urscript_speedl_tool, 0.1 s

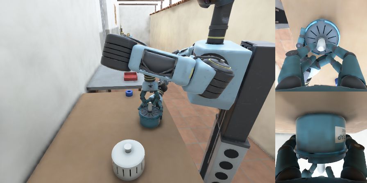R 73 467 648, -40 40 -83, 90 0 -43, 111, tips 18 -64 131, 19 63 132, -19 65 131, -19 -67 129. L 67 398 658, 3 100 -1, -100 3 -2, 26, tips 19 21 131, 19 -21 131, -19 -21 131, -19 21 131. Base. Camera 525, 0 45 89, 100 1 0

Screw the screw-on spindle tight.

speedl(in_tool([0.000, 0.000, 0.000, 0.00, 0.00, 0.00]), a=5) # right
rq_move(36) # right
set_thumb([0.000, 0.000, 0.000]) # right
set_index([0.000, 0.000, 0.000]) # right
set_middle([0.000, 0.000, 0.000]) # right
set_ring([0.000, 0.000, 0.000]) # right
speedl(in_tool([0.001, 0.036, -0.004, -0.01, -0.08, -1.75]), a=5) # left
rq_move(195) # left
set_thumb([0.000, 0.000, 0.000]) # left
set_index([0.000, 0.000, 0.000]) # left
set_middle([0.000, 0.000, 0.000]) # left
set_ring([0.000, 0.000, 0.000]) # left
set_base([0.000, 0.000, 0.00])
